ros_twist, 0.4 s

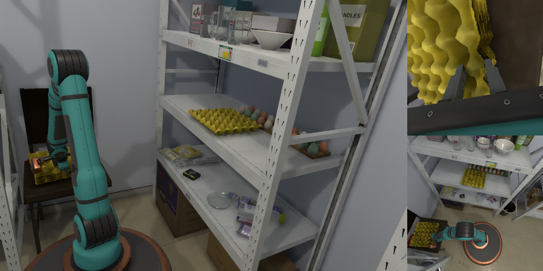R 629 233 564, 54 1 -84, -79 -35 -51, 32. Base. Camera -827 -140 1410, 89 -24 -39, -22 -97 10

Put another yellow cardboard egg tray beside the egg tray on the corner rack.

twist: {linear: {x: -0.001, y: 0.000, z: 0.056}, angular: {x: 0.00, y: 0.00, z: 0.00}}
gripper: {position: 0.030}
cmd_vel: {linear: {x: 0.000, y: 0.000}, angular: {z: 0.000}}
